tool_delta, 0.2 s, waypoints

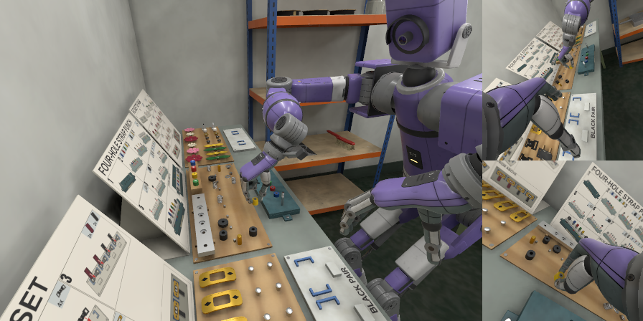R 28 422 592, 0 100 0, -97 0 -24, 4, tips 15 33 124, 16 60 126, 7 44 67, -10 41 59. L 227 292 294, -1 100 1, 75 1 -66, 96, tips 15 12 123, 21 -106 124, 4 -106 125, -13 -107 122. Base. Camera 478, -1 45 89, 100 3 0

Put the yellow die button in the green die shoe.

R451477502500500501496t501513496i502488496m500500497r500501499 L500500501500500500500 B500500500
